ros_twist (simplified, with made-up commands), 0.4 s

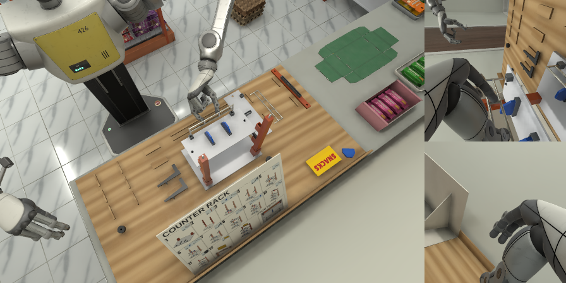R 659 -282 1059, 42 20 -89, 80 39 46, 57, tips 13 14 134, 26 87 136, 6 88 136, -11 44 72. L 575 258 998, 80 -2 -59, -1 100 -5, 30, tips 13 -18 134, 17 -79 135, 7 -49 68, -11 -47 60. Base. Camera 920 67 1701, -33 19 -92, 54 84 -2

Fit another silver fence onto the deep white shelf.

right_twist: {linear: {x: 0.000, y: 0.000, z: 0.000}, angular: {x: 0.00, y: 0.00, z: 0.00}}
right_gripper: {position: 0.057}
right_thumb: {thumb_x: 0.000, thumb_y: 0.000, thumb_z: 0.000}
right_index: {index_x: 0.000, index_y: 0.000, index_z: 0.000}
right_middle: {middle_x: 0.000, middle_y: 0.000, middle_z: 0.000}
right_ring: {ring_x: 0.000, ring_y: 0.000, ring_z: 0.000}
left_twist: {linear: {x: 0.000, y: -0.002, z: -0.010}, angular: {x: 0.00, y: 0.00, z: 0.00}}
left_gripper: {position: 0.014}
left_thumb: {thumb_x: 0.000, thumb_y: 0.000, thumb_z: 0.000}
left_index: {index_x: 0.000, index_y: 0.000, index_z: 0.000}
left_middle: {middle_x: 0.000, middle_y: 0.000, middle_z: 0.000}
left_ring: {ring_x: 0.000, ring_y: 0.000, ring_z: 0.000}
cmd_vel: {linear: {x: 0.000, y: 0.000}, angular: {z: 0.000}}
